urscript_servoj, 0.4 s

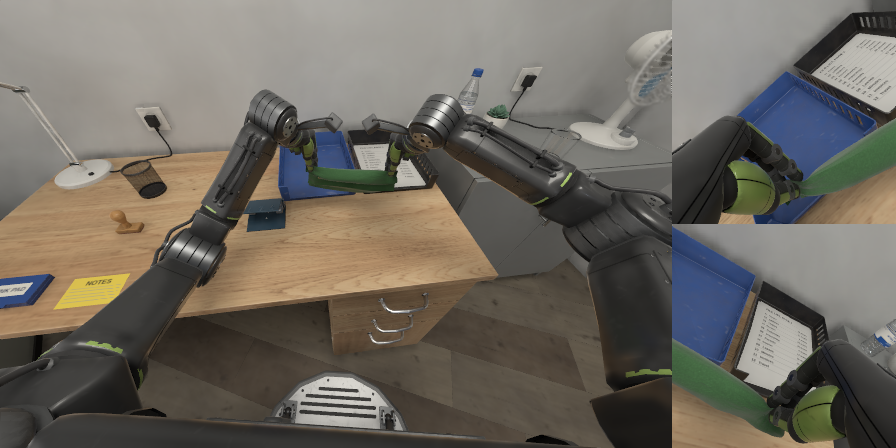R joints 84 33 -72 94 49 -79 62, 608 -114 892, 13 7 -99, 99 -3 13, 0, tips 14 39 125, 23 49 125, 5 51 125, -10 43 56, -22 42 51. L joints 60 13 -32 89 23 -94 32, 622 98 890, 13 -7 -99, -99 4 -13, 0, tips 15 -40 126, 25 -50 126, 6 -51 125, -10 -43 56, -22 -42 51. Torso joints 263. Base. Camera 102 4 1230, 67 3 -74, 5 -100 0
servoj([1.4629, 0.5693, -1.2566, 1.6396, 0.8474, -1.3793, 1.0763]) # right
rq_move(255) # right
set_thumb([0.014, 0.039, 0.125]) # right
set_index([0.023, 0.049, 0.125]) # right
set_middle([0.005, 0.051, 0.125]) # right
set_ring([-0.010, 0.043, 0.056]) # right
set_little([-0.022, 0.042, 0.051]) # right
servoj([1.0533, 0.2196, -0.5578, 1.5591, 0.3980, -1.6336, 0.5636]) # left
rq_move(255) # left
set_thumb([0.015, -0.040, 0.126]) # left
set_index([0.025, -0.050, 0.126]) # left
set_middle([0.006, -0.051, 0.125]) # left
set_ring([-0.010, -0.043, 0.056]) # left
set_little([-0.022, -0.042, 0.051]) # left
set_torso([0.263])
set_base([0.000, 0.000, 0.0000])

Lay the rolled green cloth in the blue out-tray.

servoj([1.4654, 0.5173, -1.2628, 1.5991, 0.8252, -1.3788, 1.0873]) # right
set_thumb([0.019, 0.073, 0.108]) # right
set_index([0.019, 0.034, 0.118]) # right
set_middle([0.005, 0.036, 0.117]) # right
set_little([-0.021, 0.041, 0.051]) # right
servoj([1.0620, 0.2365, -0.5427, 1.5130, 0.4166, -1.5879, 0.5218]) # left
set_thumb([0.019, -0.075, 0.108]) # left
set_index([0.019, -0.034, 0.118]) # left
set_middle([0.004, -0.037, 0.117]) # left
set_ring([-0.011, -0.042, 0.056]) # left
set_little([-0.021, -0.041, 0.051]) # left
set_base([0.000, 0.000, 0.0003])
